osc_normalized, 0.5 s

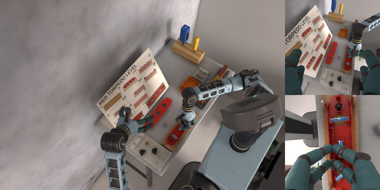R 298 -142 844, -17 26 -95, 98 -6 -19, 0, tips 19 -6 130, 19 7 130, -19 9 132, -19 -10 132. L 435 82 1181, 17 -76 -63, -96 -28 9, 112, tips 19 66 131, 19 -66 131, -19 -66 131, -19 66 131. Base. Camera 114 412 2204, 31 -37 -88, -80 -60 -3

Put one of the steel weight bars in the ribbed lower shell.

[-0.025, 0.003, -0.007, 0.010, -0.252, 0.047, 1.00, 0.000, 0.000, 0.000, 0.000, 0.000, 0.000, 0.000, 0.000, 0.000, 0.000, 0.000, 0.000, 0.000, 0.000, 0.000, 0.000, 0.000, 0.000, -1.00, 0.000, 0.000, 0.000, 0.000, 0.000, 0.000, 0.000, 0.000, 0.000, 0.000, 0.000, 0.000, 0.000, 0.000, 0.000]
